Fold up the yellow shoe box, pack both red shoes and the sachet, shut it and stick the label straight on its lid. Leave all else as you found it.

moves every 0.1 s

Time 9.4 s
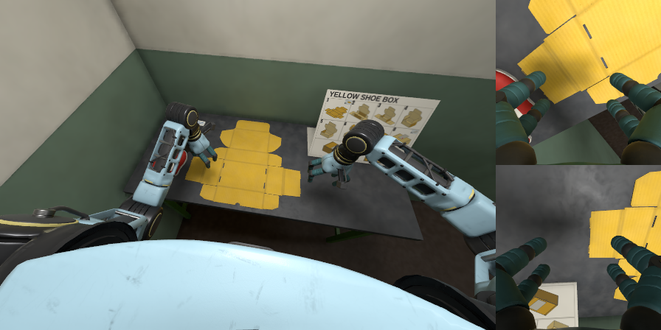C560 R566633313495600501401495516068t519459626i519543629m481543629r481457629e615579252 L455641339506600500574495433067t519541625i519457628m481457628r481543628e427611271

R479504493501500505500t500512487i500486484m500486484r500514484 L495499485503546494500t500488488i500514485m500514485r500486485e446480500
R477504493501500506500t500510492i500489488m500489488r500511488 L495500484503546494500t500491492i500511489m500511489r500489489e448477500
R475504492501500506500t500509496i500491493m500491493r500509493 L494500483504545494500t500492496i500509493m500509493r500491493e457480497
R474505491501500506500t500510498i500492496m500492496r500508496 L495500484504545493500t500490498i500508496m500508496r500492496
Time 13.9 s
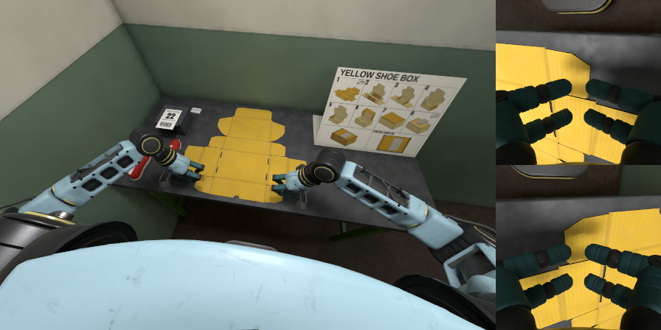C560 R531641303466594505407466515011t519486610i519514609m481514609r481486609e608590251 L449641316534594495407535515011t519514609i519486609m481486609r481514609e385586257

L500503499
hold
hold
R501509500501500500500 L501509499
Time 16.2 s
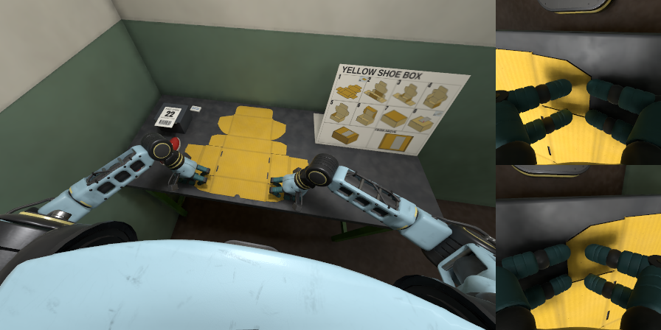C560 R530648304467594506407466515012t519485609i519514609m481514609r481485609e607592251 L454648316533594494407534515012t519515610i519486609m481486609r481515609e389591259

R528501495t500500501r500500501 L532502494r500500501
R534501494 L538502492r500499501
R536501494 L540502492
R535501493t500501501r500501501 L539502492t500499501
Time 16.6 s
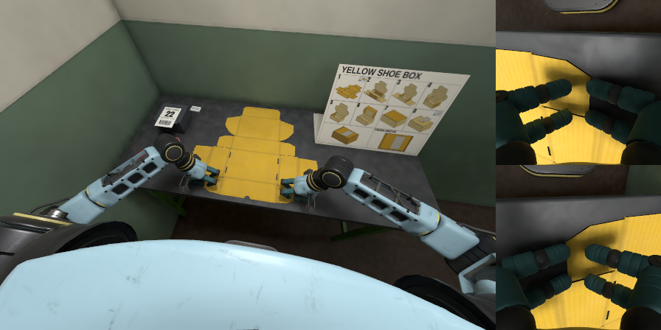C560 R540648303467594506407466515012t519485609i519514609m481514609r481485610e613588246 L463648315533594494407533515012t519515610i519486609m481486609r481515609e394596262

R530501495 L534502493r500499501
R522502495r500501500 L527502495t500499500
R514502497t500501500 L519502496
hold
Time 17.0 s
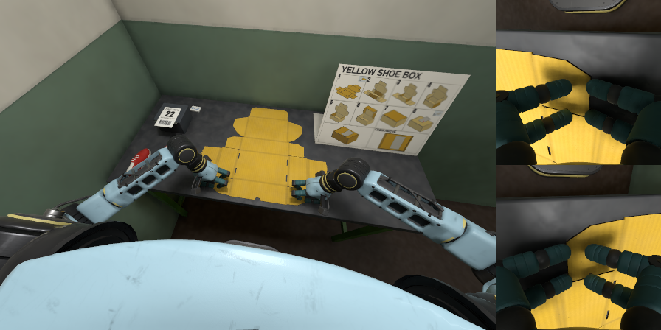C560 R549648301467594506407466515012t519486610i519514609m481514609r481486610e617583241 L472648314533594495407533515012t519515610i519486609m481486609r481515610e399599264

Rr500501500 Lr500498500
R500501499
Lt500498500
hold
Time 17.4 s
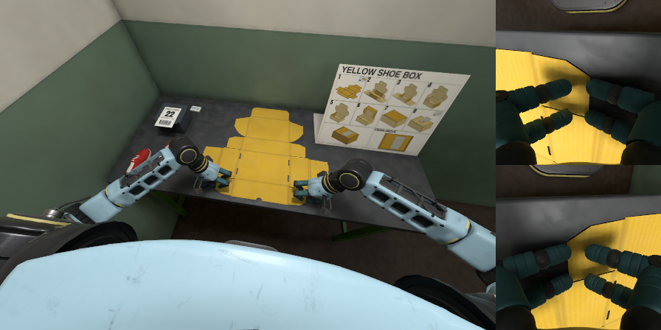C560 R550648301467594506407466515011t519486609i519514609m481514609r481486609e617583241 L473648314533594495407534515012t519514609i519486609m481486609r481515609e399600264

L504501498
R498499499t500501500 L504499498
R497496499 L504497498r500498500
R497493499r500501500 L504494498
R496490500 L504491498t500497499
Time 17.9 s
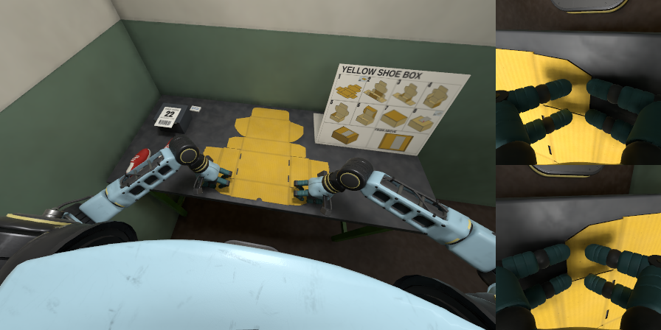C560 R550647301467594506407466515013t519485610i519514609m481514609r481485610e617582240 L473647313533594494407534515012t519515610i519486609m481486609r481515610e399600264

R495487500 L504487498t500497498r500496499
R493484500t500503498r500503498 L506485497
R490482500 L509482497r500496498
R487481501t500504498 L512481496
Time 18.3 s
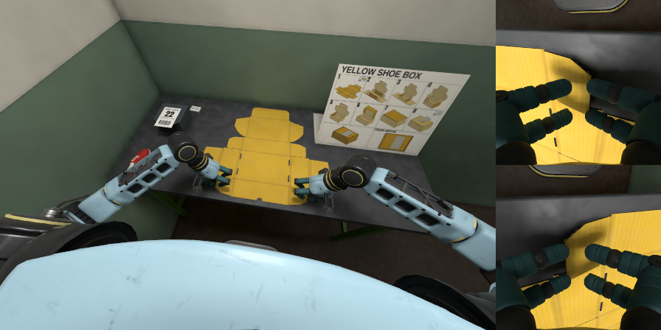C560 R549642301467594506407466515013t519484610i519514609m481514609r481484610e618581241 L474642313533594495407533515012t519515610i519486609m481486609r481515610e399599265

R484481501r500504498 L516481496t500496498r500495498
R480482502t500505498r500504498 L519483495t500496498r500495498
R477485502500500502500 L522486495499500498500
R475488503500500504500 L524488495499500497500e517510506
